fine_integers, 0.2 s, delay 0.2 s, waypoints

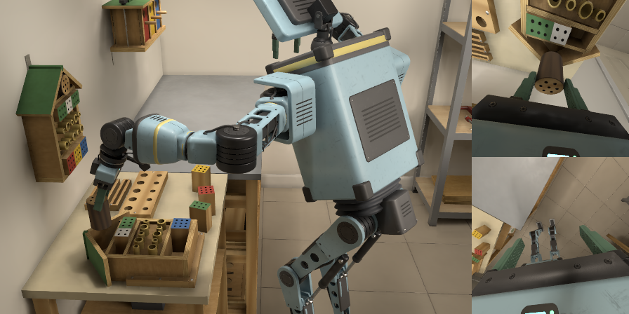R 399 -165 1175, 0 0 -100, 0 -100 0, 110. L 236 752 976, 24 24 -94, -71 70 0, 55. Base. Camera -837 1251 1665, 66 -61 -45, -68 -73 -1
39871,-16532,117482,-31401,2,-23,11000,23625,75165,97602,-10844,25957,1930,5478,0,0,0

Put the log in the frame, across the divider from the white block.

39944,-16574,117454,-31411,0,4,11000,23187,75575,96402,-10678,26039,1937,4545,-29,21,1
